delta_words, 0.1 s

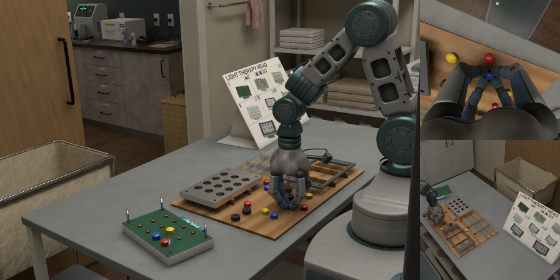R 185 607 1247, 0 100 0, -90 0 -43, 18, tips 0 -19 158, 17 0 158, 0 18 159, -19 0 158. Base. Camera 634, -2 32 95, 100 5 0

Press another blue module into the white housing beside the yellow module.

R down 1 close 18t500511495i486500492m500484492r513500492 B500500500
